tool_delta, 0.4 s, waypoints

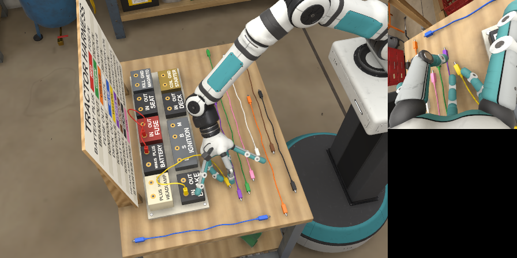R 51 1132 557, 32 71 -63, -31 70 64, 40, tips 0 -28 147, 112 -36 130, 16 23 146, -16 23 146, -113 -37 129. Base. Camera 1171, -4 84 55, 100 5 0

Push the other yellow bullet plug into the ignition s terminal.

R501509509500500500501t500500500i501499499m500500500r500500500l500500500 B500499500
